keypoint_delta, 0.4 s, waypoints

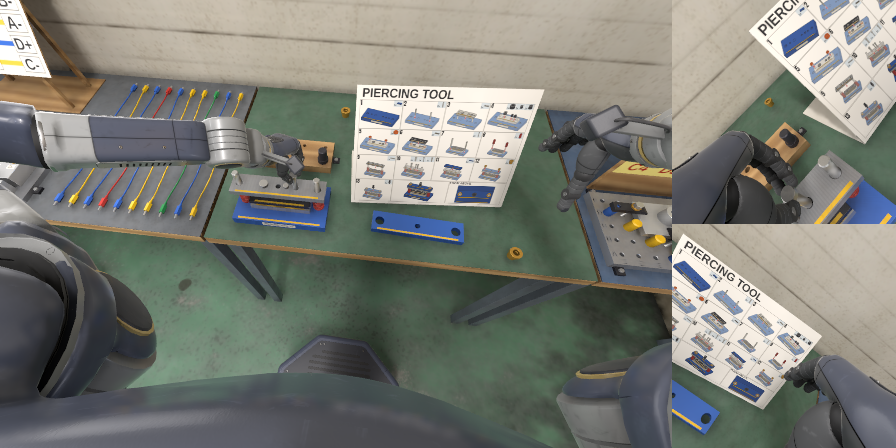R 353 368 288, 0 100 0, 14 0 99, 96, tips 15 -12 123, 21 106 124, 4 106 125, -13 107 122, -28 104 102. L -102 539 416, 5 100 0, -39 2 -92, 11, tips 15 -33 125, 24 -59 126, 7 -59 125, -10 -43 56, -22 -42 51. Base. Head 8 62. Camera 694, 0 88 47, 100 0 0

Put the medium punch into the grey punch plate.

R500500500500500500500500500t500500500 L499505500506499510497500491t501490496i499507498m500503498r500501501l501501500 B500500500 E499497
